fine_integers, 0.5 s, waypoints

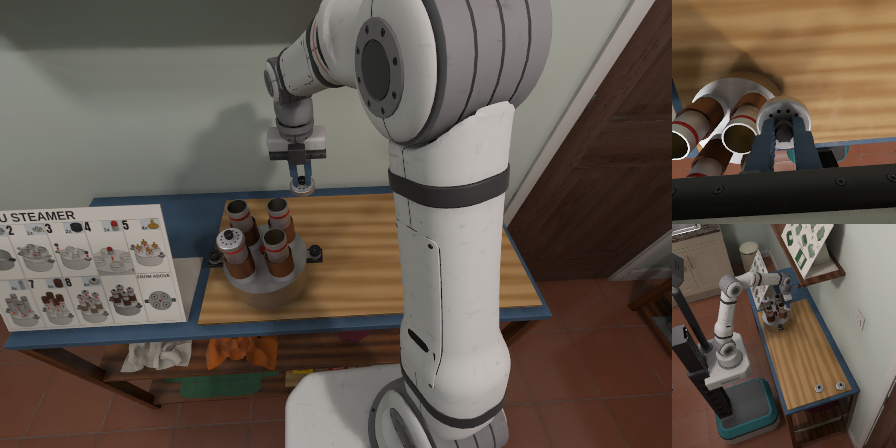R 527 166 284, 0 -1 -100, -4 -100 1, 16. Base. Camera 0 143 753, 64 -6 -77, -10 -100 0
52670,16594,28377,31349,-705,77,1622,0,0,0

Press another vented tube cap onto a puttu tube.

42947,22547,30365,31355,-702,-30,18,-16,1,0
